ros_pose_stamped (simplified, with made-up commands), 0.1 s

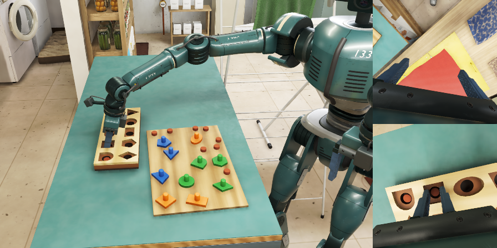R 627 -504 40, 20 -17 -97, -62 -78 0, 23. L 479 254 240, 0 0 -100, 0 100 0, 110. Base. Camera 1133 421 755, -58 -62 -53, -73 69 0
right_pose: {position: {x: 0.6274, y: -0.5036, z: 0.0401}, orientation: {x: 0.936, y: -0.327, z: 0.124, w: 0.046}}
right_gripper: {position: 0.0226}
left_pose: {position: {x: 0.4794, y: 0.2538, z: 0.2397}, orientation: {x: -0.001, y: 1.000, z: 0.000, w: 0.000}}
left_gripper: {position: 0.1100}
base: {forward: 0.0000, left: 0.0000, turn_left: 0.000}

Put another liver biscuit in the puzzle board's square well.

right_pose: {position: {x: 0.6279, y: -0.5031, z: 0.0445}, orientation: {x: 0.936, y: -0.327, z: 0.124, w: 0.045}}
right_gripper: {position: 0.0228}
left_pose: {position: {x: 0.4795, y: 0.2539, z: 0.2396}, orientation: {x: -0.001, y: 1.000, z: 0.000, w: 0.000}}
base: {forward: 0.0001, left: 0.0000, turn_left: 0.000}
